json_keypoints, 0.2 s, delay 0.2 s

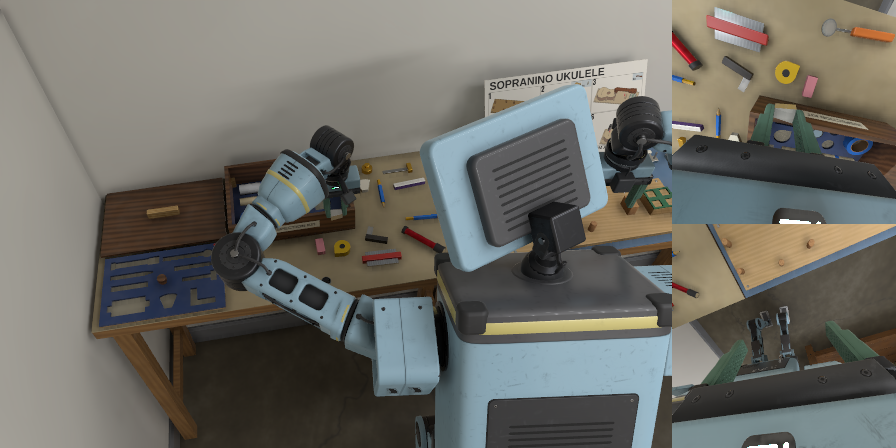R 322 -174 272, 0 0 -100, 0 -100 0, 110. L 464 355 109, -1 -1 -100, -13 99 -1, 27. Base. Camera -424 351 1183, 62 0 -79, -3 -100 -3
{"right": {"points": [322.0, -173.7, 392.0, 322.1, -108.8, 271.9, 321.9, -238.8, 272.0]}, "left": {"points": [465.5, 356.2, 228.6, 461.3, 378.3, 108.4, 467.4, 331.5, 108.8]}, "base": [0.0, 0.0, 0.000]}

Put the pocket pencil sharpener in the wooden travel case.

{"right": {"points": [321.8, -173.8, 392.2, 322.0, -108.8, 272.2, 321.8, -238.8, 272.2]}, "left": {"points": [575.0, 366.8, 218.0, 572.1, 385.1, 97.5, 577.6, 343.2, 98.4]}, "base": [-0.1, 0.2, 0.001]}
